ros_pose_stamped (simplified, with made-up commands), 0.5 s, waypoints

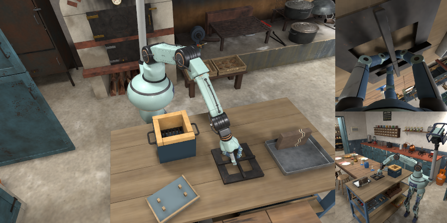R 287 -665 29, 29 -30 -91, 64 -64 42, 18, tips 0 -13 147, 16 7 148, -20 7 148. Base. Camera -92 -1233 1006, 7 72 -69, 98 -18 -8
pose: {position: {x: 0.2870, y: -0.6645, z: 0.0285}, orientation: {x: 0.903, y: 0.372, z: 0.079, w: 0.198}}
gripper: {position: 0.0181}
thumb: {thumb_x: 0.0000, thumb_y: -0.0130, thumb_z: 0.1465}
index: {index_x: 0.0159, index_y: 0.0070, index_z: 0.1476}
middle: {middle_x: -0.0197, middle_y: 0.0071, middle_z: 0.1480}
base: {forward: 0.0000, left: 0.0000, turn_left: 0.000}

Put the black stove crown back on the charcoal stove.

pose: {position: {x: 0.2887, y: -0.6646, z: 0.0336}, orientation: {x: 0.903, y: 0.373, z: 0.080, w: 0.198}}
gripper: {position: 0.0194}
thumb: {thumb_x: 0.0000, thumb_y: 0.0106, thumb_z: 0.1319}
index: {index_x: -0.0206, index_y: -0.0103, index_z: 0.1198}
middle: {middle_x: 0.0174, middle_y: -0.0091, middle_z: 0.1215}
